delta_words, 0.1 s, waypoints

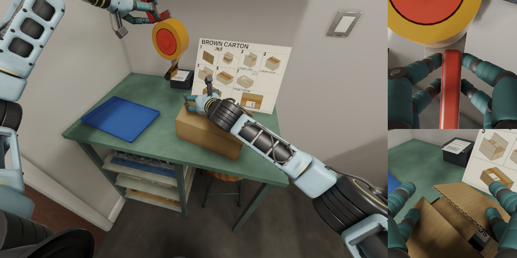R 19 351 510, -30 35 89, 95 0 32, 85, tips 19 -51 131, 19 51 131, -19 52 132, -19 -51 131. L -128 93 579, 59 36 72, -79 42 44, 15, tips 19 15 131, 19 -16 131, -19 -17 131, -19 14 130. Base. Head 18 46. Camera 512, 0 72 70, 100 0 0

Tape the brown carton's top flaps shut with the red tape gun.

R right 1 down 13 near 2 tipaway 6 cw 4 tipleft 2 close 7t500504500i500496500m500496500r500504500 L up 1 tipright 1 close 15t500471484i499545463m499547462r499459470 B500499500 E502500
